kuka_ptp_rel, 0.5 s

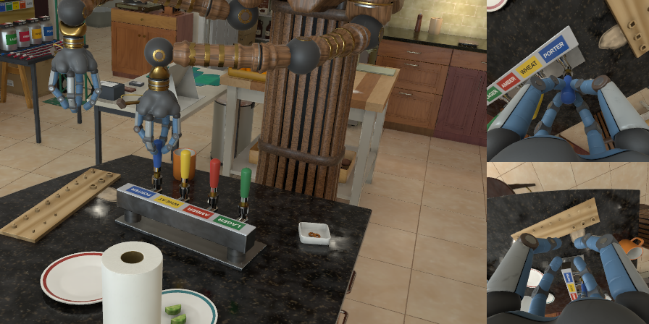R joints 54 102 -100 75 -76 83 80, 782 -472 302, 0 0 -100, -49 87 0, 42, tips 0 -31 179, 31 0 179, 1 31 178, -31 0 179. L joints -5 87 -87 53 86 -90 157, 784 -172 231, 0 0 -100, 15 -99 0, 22, tips 0 21 178, 20 0 179, 0 -21 178, -22 0 178. Torso joints 481. Base. Camera 2074 653 860, -85 -36 -40, -42 90 8

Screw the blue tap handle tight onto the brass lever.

R: PTP_REL {A1 -0.01, A2 -0.06, A3 -0.04, A4 0.00, A5 -0.04, A6 -0.06, A7 0.01}
L: PTP_REL {A1 -0.21, A2 -0.22, A3 0.03, A4 -0.35, A5 -0.18, A6 -0.01, A7 -28.07}
L: GRIP(7.3)
SET_torso({t1 0.9})
